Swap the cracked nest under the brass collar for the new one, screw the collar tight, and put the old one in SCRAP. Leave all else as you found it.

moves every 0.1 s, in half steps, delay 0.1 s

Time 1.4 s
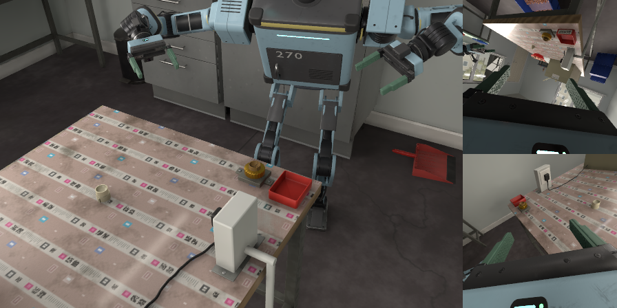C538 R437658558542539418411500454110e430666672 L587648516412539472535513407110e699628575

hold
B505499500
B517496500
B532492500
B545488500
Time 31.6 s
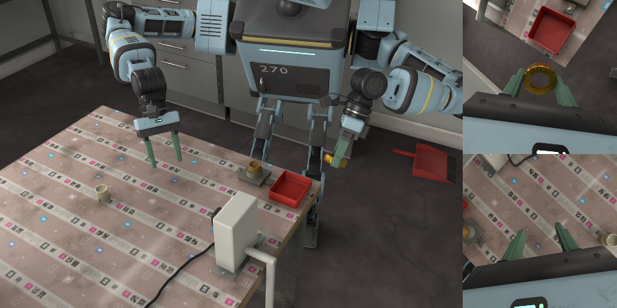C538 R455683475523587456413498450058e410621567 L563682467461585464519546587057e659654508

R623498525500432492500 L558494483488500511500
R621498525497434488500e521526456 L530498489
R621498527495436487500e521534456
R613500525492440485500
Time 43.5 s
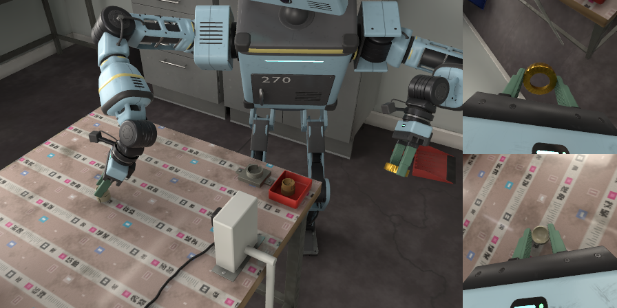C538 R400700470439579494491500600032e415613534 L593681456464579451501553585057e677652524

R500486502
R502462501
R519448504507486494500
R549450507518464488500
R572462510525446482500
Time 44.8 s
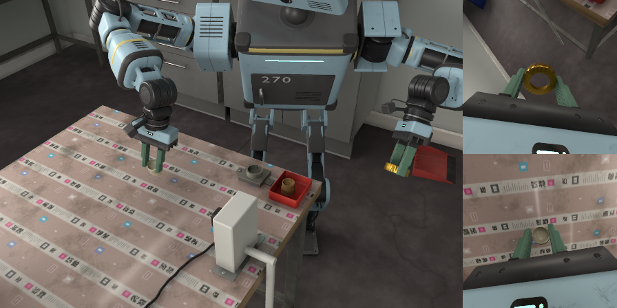C538 R443687477486598489405490530032e411607545 L593681456464579451501553585057e677652524

R598496516500420473500
R596496517500420473500
R596496517498422474500
R596498517492422473500e496528484
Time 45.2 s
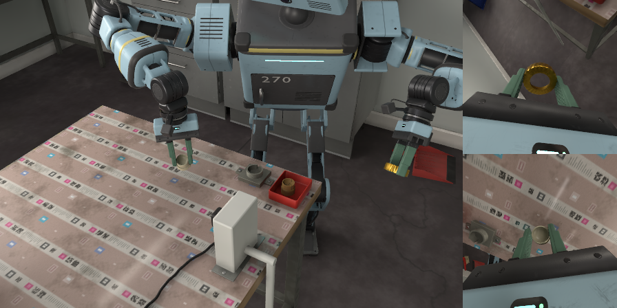C538 R463686480512599489404508472032e410610543 L593681456464579451501553585057e677652524

R596500515482424473500e493532487
R596502515473426473500e493530489
R596500515469426472500e495532487
R592500516469430472500e500532482
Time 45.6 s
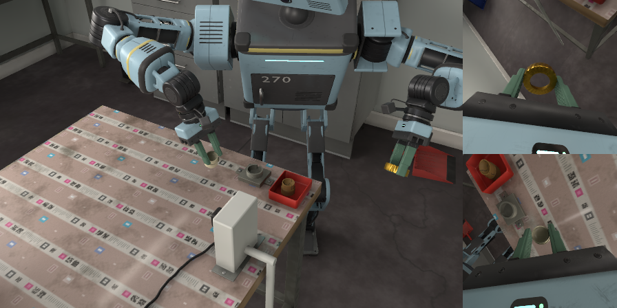C538 R484686483537592488437515424032e410617540 L593681456464579451501553585057e677652524

R588500515469434474500e504536474
R579504514472442478500
R567512513479454482500
R552522511487470489500
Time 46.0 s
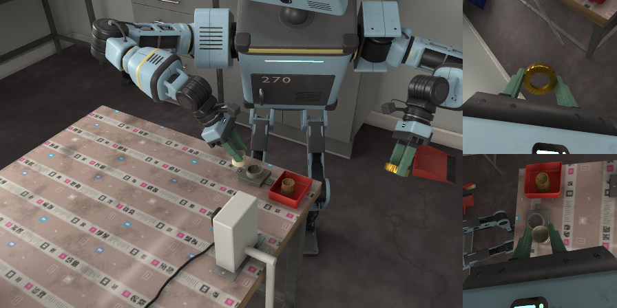C538 R502686486557582491480504402032e411623534 L593681456464579451501553585057e677652524

R538530505492484494500
R524528505
hold
hold
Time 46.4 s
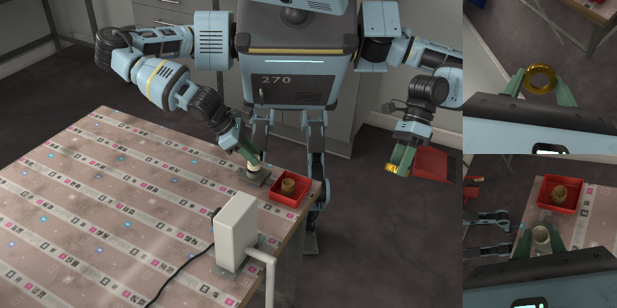C538 R509692487561579494491500400032e414625530 L593681456464579451501553585057e677652524

hold
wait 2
R500504498
R500506498
R500506498
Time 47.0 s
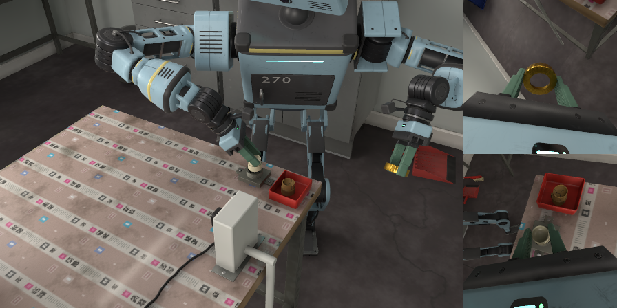C538 R509692487561579494490500400032e414625530 L593681456464579451501553585057e677652524

hold
R500504500
hold
R498504500
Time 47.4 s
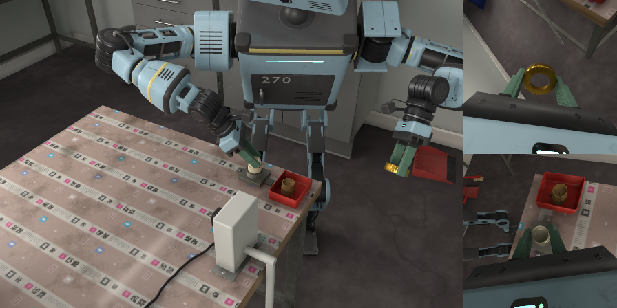C538 R509693487561579494490500400032e414626530 L593681456464579451501553585057e677652524

hold
R500504500
R500504500
R500506500
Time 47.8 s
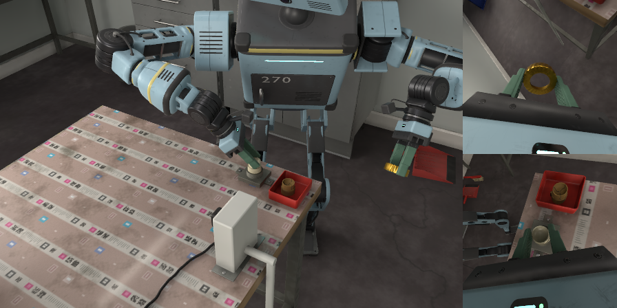C538 R509694487561579494490500400032e414626529 L593681456464579451501553585057e677652524

R500508500
R500510500
R500510500
R500510500
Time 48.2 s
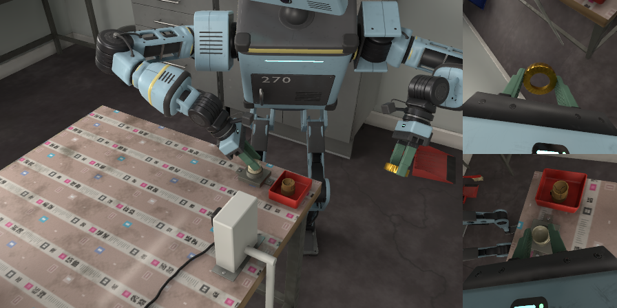C538 R509696487561579494490500400032e414627529 L593681456464579451501553585057e677652524

R500510500
R500508498
R500500500
hold
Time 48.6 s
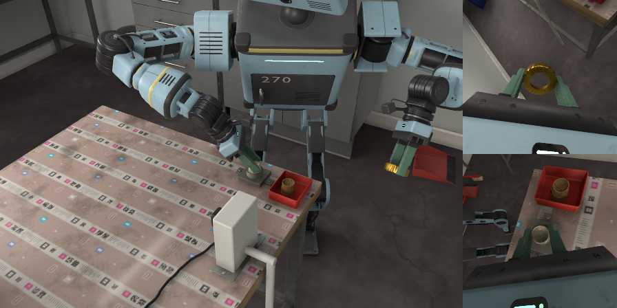C538 R509697487561579494490500400032e414627529 L593681456464579451501553585057e677652524

hold
hold
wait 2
R500500500500500500524
hold
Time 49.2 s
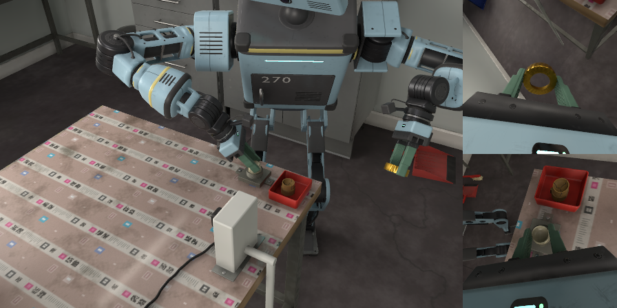C538 R509697487561579494490500400032e414627529 L593681456464579451501553585057e677652524

hold
hold
R500498500
R500482500
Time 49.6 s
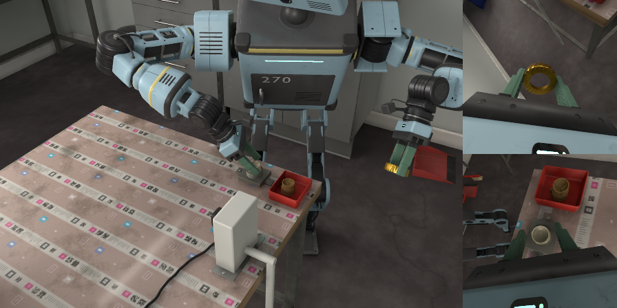C538 R509697487561579494490500400056e414627529 L593681456464579451501553585057e677652524

R498460500
R479444505500506500500
R454442513500516502500 L498500500
R425452522500528502500 L479500507503502497500
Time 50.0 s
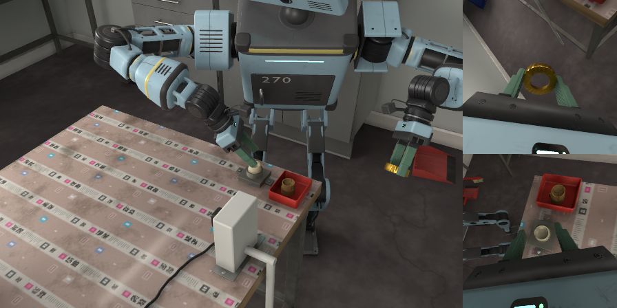C538 R505686488560579491485500401056e410623536 L593681456464579451501553585057e677652524

R402470527500536502500e440514614 L455502517506504492500
R390482530500538502500e443538626 L428504525511508487500
R388484530502540501500e451556633 L405506534515510484500
R389484528502540500500 L392506537519510483500
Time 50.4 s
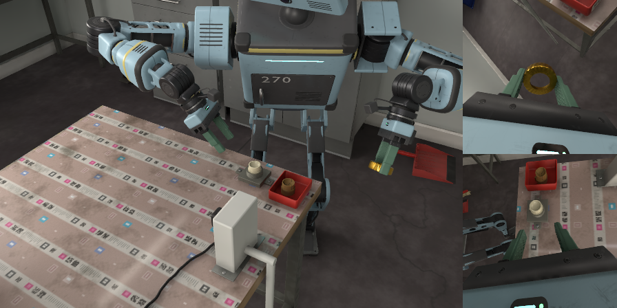C538 R483681494554580475458500409056e399629563 L579682461468585459510546588057e666655510

R389482528500540500500 L384506541520512481500
R395484526498536500500 L382504542520512481500e373494404
R405484524498534499500 L380504542518512481500e366486418
R423488520500528498500 L382504542518512481500e361486434
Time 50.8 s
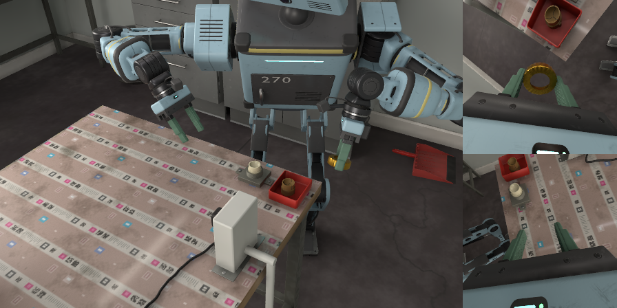C538 R461677500546579460435499424056e397647588 L554683470478594475523530592057e640655489

R442492516500520498500 L380506542520514481500e356486447
R467496508500512500500 L380506542520514481500
R486498503 L380504542520512481500e353472477
L382504542519512483500e364460490
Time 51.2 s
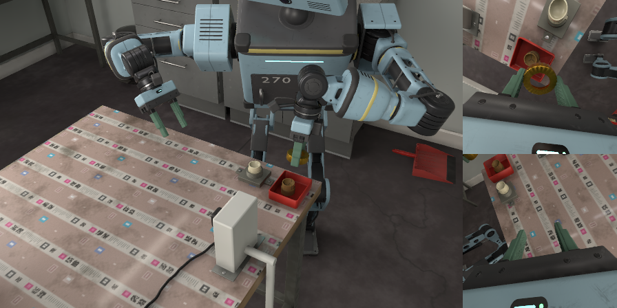C538 R452676502542579455427500431056e399653595 L529685479491599491535512593057e608651481

L388506540517512484500e373450503
L409522533514510489500e397466509
L437544521507506494500e435500511
L467552510e469522507
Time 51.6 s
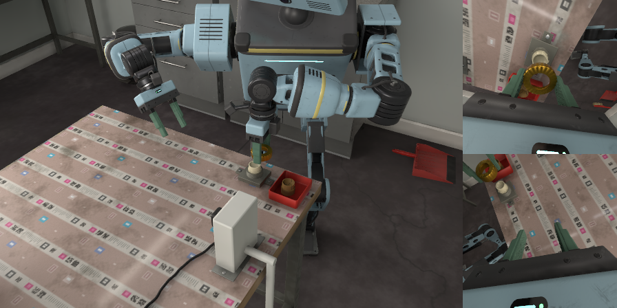C538 R452676503542579455427500431056e399653595 L509690486501600500542499591057e586645483

L487548505
L498530500
L500512500
hold
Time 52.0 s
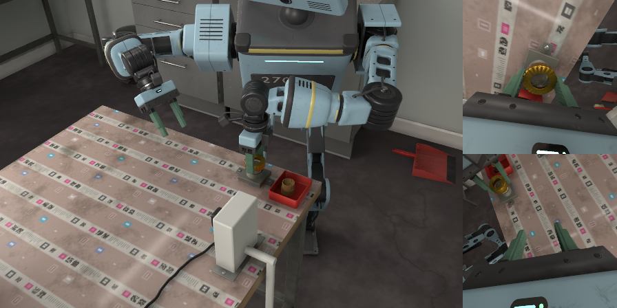C538 R452676502542579455428500431056e399653595 L508697487500600500542500591057e584648484

hold
L500500500
L500504498
L499506496
L499508496
L500506498
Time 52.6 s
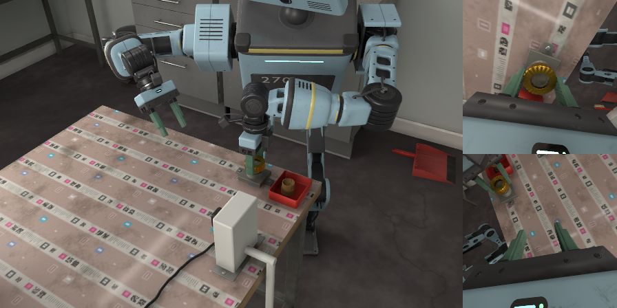C538 R452676502542579455428500431056e399653595 L508698486500600500542500591057e584649484

L500506500
hold
L500502502
L500502500
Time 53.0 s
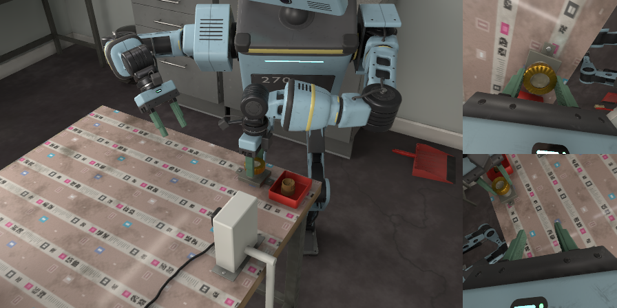C538 R452676502542579455428500431056e399653595 L508699487500600500542500591057e584649484

L500504500
L500504500
L500506500
L500506500502500500500
L500500500
hold
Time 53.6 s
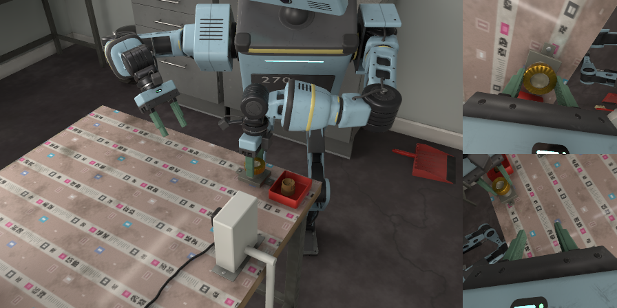C538 R452676503542579455428500431056e399653595 L508699487500600500542500591057e584650484

hold
hold
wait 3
L498500499
L497502497
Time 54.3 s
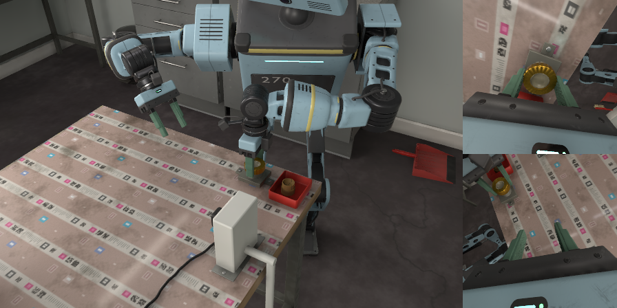C538 R452676502542579455428500431056e399653595 L507699487500600501542499591057e584650484

L500504498
L501504498
L504502499
hold
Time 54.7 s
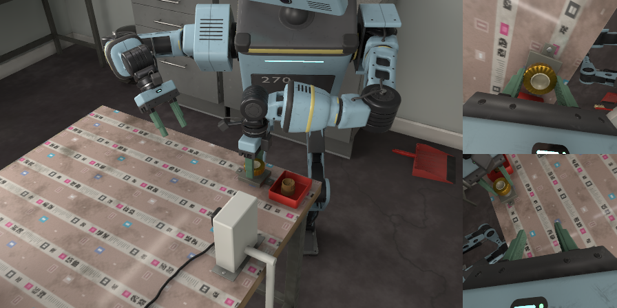C538 R452676503542579455428500431056e399653595 L507700486500600501543499590057e584650484

L502502501
hold
L502504501
L501504504
hold
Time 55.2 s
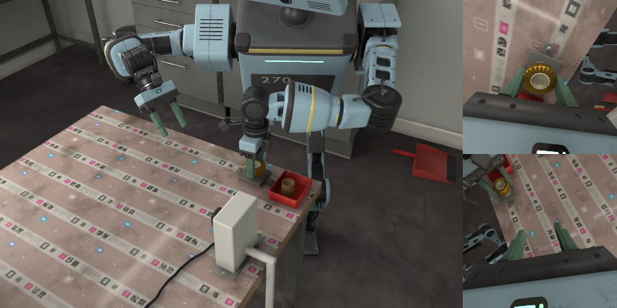C538 R452676502542579455428500431056e399653595 L508700486500600501542499591057e585650484

L499502504
hold
L497502503
L496502501
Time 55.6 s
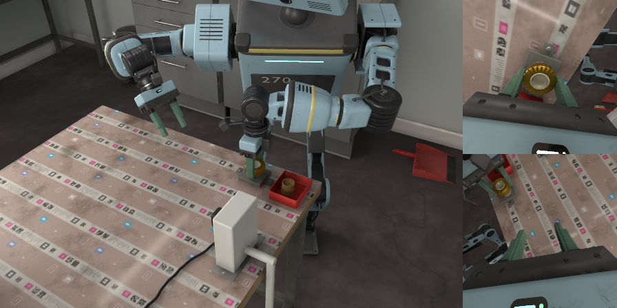C538 R452676502542579455428500431056e399653595 L508700487500600500542500591057e585650484

hold
L498500499
L498500499
L498502499
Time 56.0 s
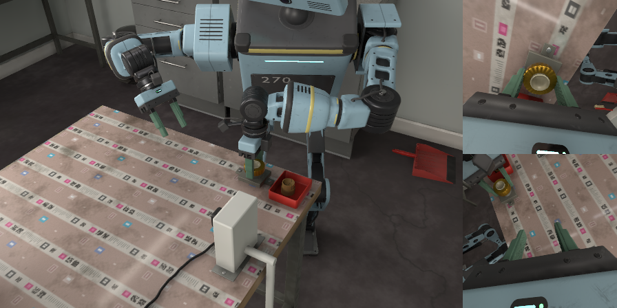C538 R452676502542579455428500431056e399653595 L507700487500600501542499591057e584650484

L500502498
hold
L501500498
L501502498
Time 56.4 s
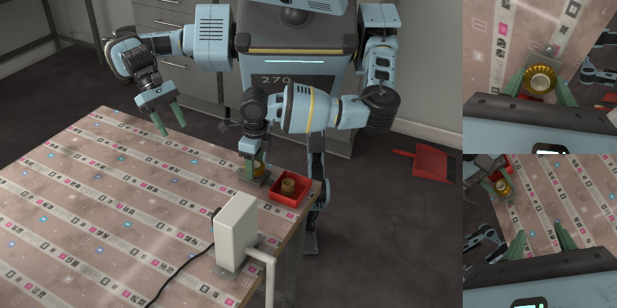C538 R452676502542579455428500431056e399653595 L507701486500600501543499590057e584651484

L502502500
L500502500
hold
L500502500
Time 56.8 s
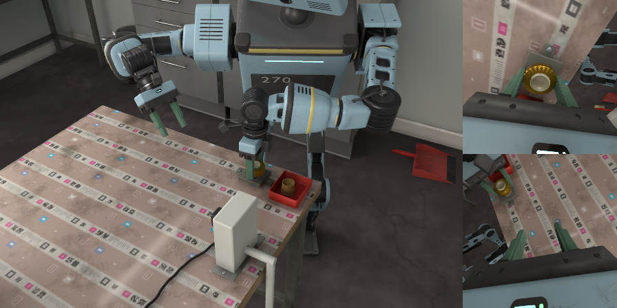C538 R452676502542579455428500431056e399653595 L508701487500600501542499591057e584651484

hold
hold
L500502500500504500500
L500504500500508500500
L500504500500514500500
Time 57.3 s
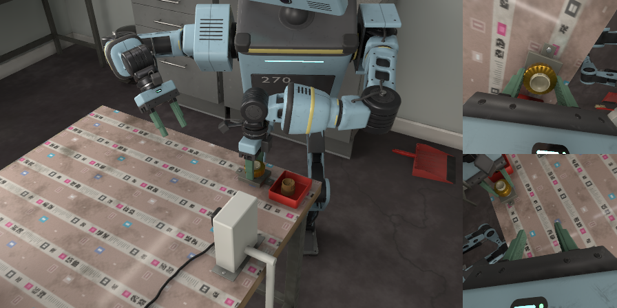C538 R452676503542579455428500431056e399653595 L507701487500600501545499589057e584651484

L500504500500526500500
L500506500500560500500
L500506500500592500500
L500506500500608500500
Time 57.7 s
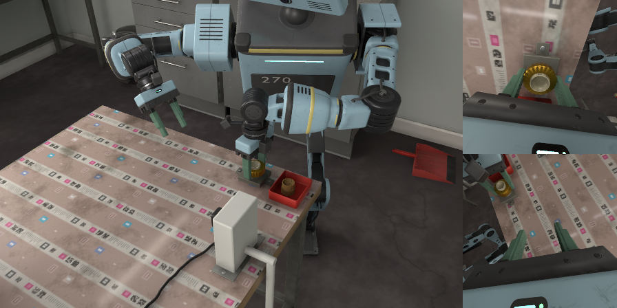C538 R452676503542579455428500431056e399653595 L507701486500600501577499564057e584650484

L500506500500612500500
L500506500500614500500
L500506500500612500500
L500506500500612500500
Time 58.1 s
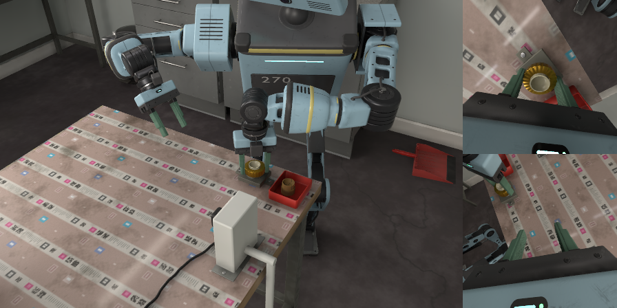C538 R452676503542579455428500431056e399653595 L507702486501600501599500488057e584649484

L500506500500612500500
L500506500500612500500
L500506500500612500500
L500506500500612502500
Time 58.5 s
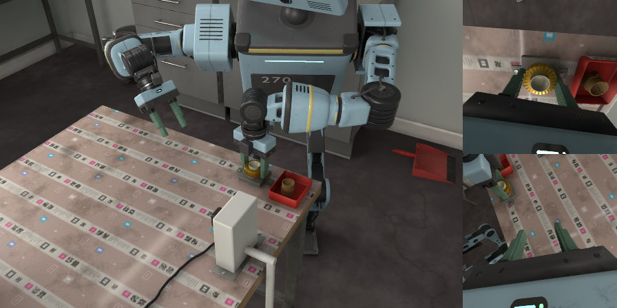C538 R452676503542579455428500431056e399653595 L507702486501600501559500419057e584648484

L502506500500612502500
L502506500500614500500
L502506500500612500500
L502506500500612500500
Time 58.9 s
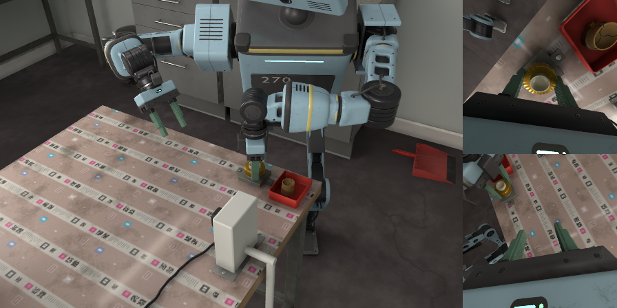C538 R452676503542579455428500431056e399653595 L507702487500600501481501402057e584647484

L502506500500612500500
L502506500500612500500
L502506500500614500500
L502506500500614500500
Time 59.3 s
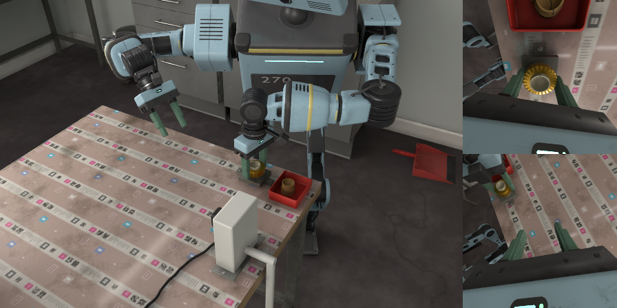C538 R452676503542579455428500431056e399653595 L507702487500600501416501446057e584646483

L502506500500612500500
L502504500500612500500
L502504500500612500500
L500504500500614500500
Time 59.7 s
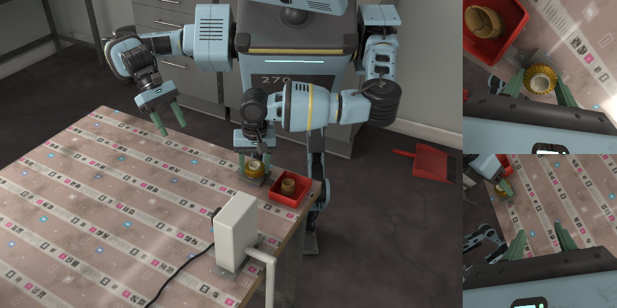C538 R452676503542579455428500431056e399653595 L507702487500600500403500525057e584645483

L500504500500612500500
L500504500500610500500
L500504500500604500500
L500504500500566500500
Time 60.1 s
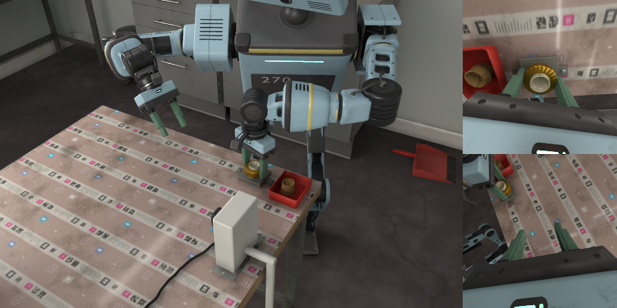C538 R452676502542579455428500431056e399653595 L507702487500600501451500587057e584645483

L500504500500526500500
hold
hold
L500500500
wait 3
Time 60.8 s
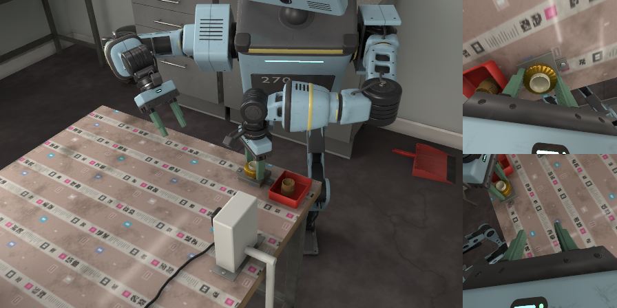C538 R452676502542579455428500431056e399653595 L507702487500600501461500592057e584645483

L500500500500500500510
hold
hold
hold
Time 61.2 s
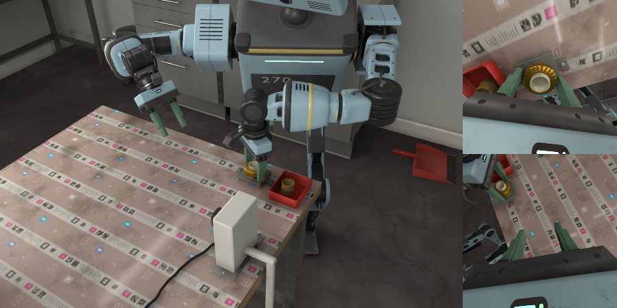C538 R452676502542579455428500431056e399653595 L507702487500600501461500592067e584645483

L500500500500496500500
L500502500500462500500
L500504500500418500500
L500502500500394500500
L500500500500388500500
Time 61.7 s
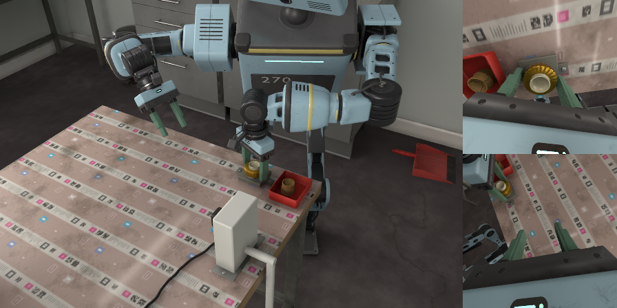C538 R452676502542579455428500431056e399653595 L508702487500600501428500570067e584646483

L500498500500388500500
L500500500500386500500
L500500500500386500500
L500500500500386500500
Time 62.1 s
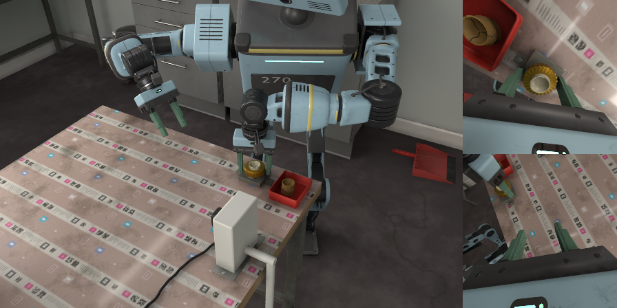C538 R452676502542579455428500431056e399653595 L507702487500600500400500494067e584647483

L500500500500386500500
L500500500500388500500
L500500500500386500500e500498500
L500500500500384500500
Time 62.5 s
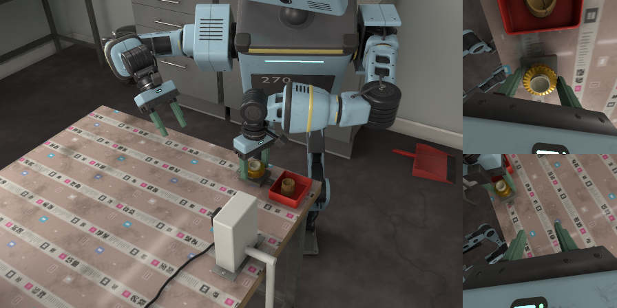C538 R452676502542579455428500431056e399653595 L508702487501600501437501422067e584647484

L500500500500386500500
L500500500500386500500
L500500500500388500500
L500500500500386500500
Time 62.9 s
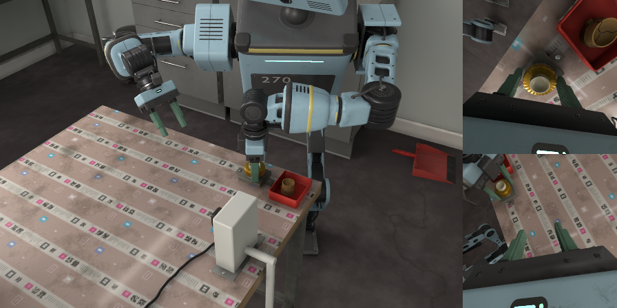C538 R452676502542579455428500431056e399653595 L507702487501600501517501401067e584648484

L500500500500388500500
L500500500500388500500
L500500500500386500500
L500500500500384500500
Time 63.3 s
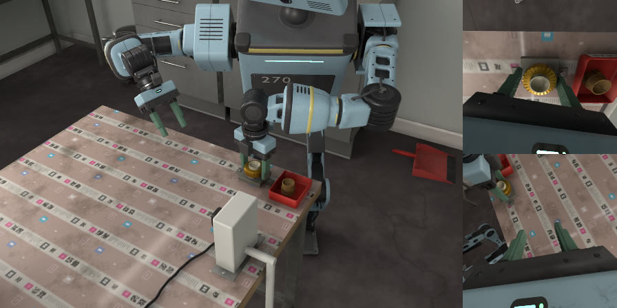C538 R452676502542579455428500431056e399653595 L507702487500600501584500446067e584650484

L500500500500388500500
L500500500500388500500
L500500500500386498500e498502500
L500500500500386498500
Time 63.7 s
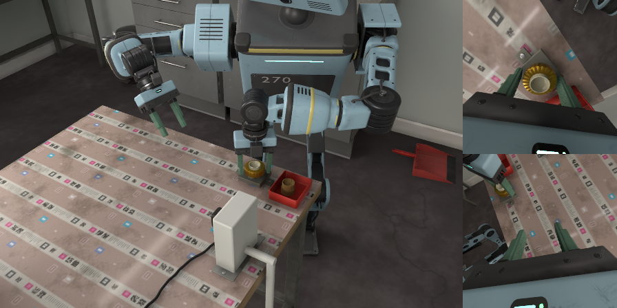C538 R452676502542579455428500431056e399653595 L507702487500600501597500526067e584651484

L500500500500386500500
L500500500500388502500
L500500500500426500500
L500500500500470500500
